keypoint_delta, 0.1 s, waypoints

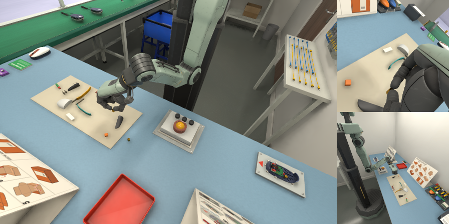R -175 528 434, -2 100 0, -98 -2 22, 0, tips 22 44 128, 25 67 131, 8 54 78, -13 50 69. Base. Camera 621, 9 76 64, 99 -11 0

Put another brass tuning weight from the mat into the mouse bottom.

R594476449502501502501501492t501503498i500497498m500499501r500500501 B500500500
